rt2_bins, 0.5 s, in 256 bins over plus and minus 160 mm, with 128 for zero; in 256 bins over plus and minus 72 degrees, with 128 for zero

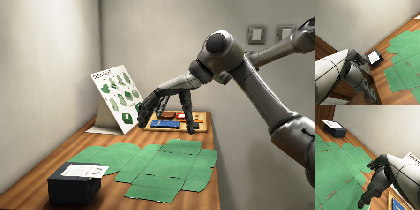R 634 -153 139, 8 1 -100, 98 19 8, 104, tips 9 -10 133, 25 112 135, 6 113 135, -11 113 131. L 620 275 220, 11 2 -99, -99 0 -11, 104, tips 9 10 133, 25 -112 135, 7 -113 135, -11 -113 131. Base. Camera 538 1118 463, 12 -97 -22, -99 -13 -1

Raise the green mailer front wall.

0 128 128 128 128 128 128 0 128 128 128 128 128 128 128 128 128 128 128 128 132 48 75 127 116 115 0 128 128 128 128 128 128 128 128 128 128 128 128 128 128 128
